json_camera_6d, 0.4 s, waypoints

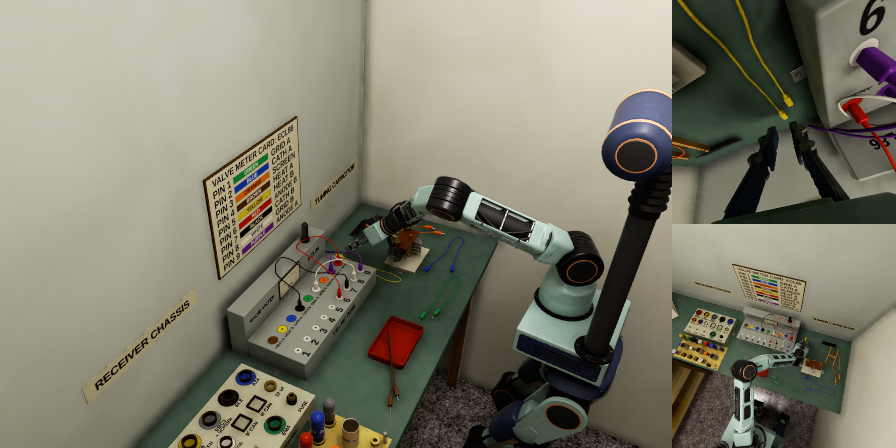R 59 74 1932, -58 37 73, -63 37 -68, 23. Base. Camera 1226, 0 -83 -56
{"arm": {"position": [0.059, 0.074, 1.932], "rotation": [0.518, 0.855, -0.018, -0.631, 0.368, -0.683], "gripper": 0.023}, "base": [0.000, 0.000, 0.000]}

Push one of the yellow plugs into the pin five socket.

{"arm": {"position": [0.059, 0.090, 1.945], "rotation": [0.582, 0.811, 0.062, -0.570, 0.461, -0.681], "gripper": 0.023}, "base": [0.000, 0.000, 0.000]}
